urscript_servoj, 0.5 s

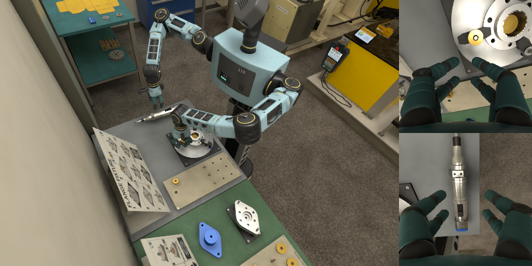R joints 48 94 -72 132 -104 71 -28, 317 -349 101, 0 0 -100, -36 -93 0, 59, tips 19 -38 131, 19 38 131, -19 37 131, -19 -38 131. L joints 94 5 -112 90 -86 69 -130, 407 -48 104, 0 0 -100, -84 55 0, 19, tips 18 17 131, 19 -17 131, -19 -18 131, -19 17 131. Torso joints 804. Base. Camera 845 428 1079, -45 -38 -81, -69 72 5
servoj([0.8460, 1.6440, -1.2613, 2.3012, -1.8220, 1.2337, -0.4966]) # right
rq_move(120) # right
set_thumb([0.019, -0.038, 0.131]) # right
set_index([0.019, 0.038, 0.131]) # right
set_middle([-0.019, 0.037, 0.131]) # right
set_ring([-0.019, -0.038, 0.131]) # right
servoj([1.6335, 0.0800, -1.9504, 1.5660, -1.5031, 1.1979, -2.2611]) # left
rq_move(212) # left
set_thumb([0.018, 0.017, 0.131]) # left
set_index([0.019, -0.017, 0.131]) # left
set_middle([-0.019, -0.018, 0.131]) # left
set_ring([-0.019, 0.017, 0.131]) # left
set_torso([0.804])
set_base([0.000, 0.000, 0.0000])

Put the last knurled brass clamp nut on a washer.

servoj([0.8444, 1.6438, -1.2630, 2.3004, -1.8239, 1.2313, -0.4966]) # right
set_thumb([0.018, -0.038, 0.131]) # right
set_middle([-0.019, 0.038, 0.131]) # right
servoj([1.6288, 0.1760, -1.9665, 1.4218, -1.4558, 1.2004, -1.4498]) # left
set_thumb([0.019, 0.018, 0.131]) # left
set_index([0.019, -0.018, 0.131]) # left
set_base([0.000, 0.000, 0.0002])
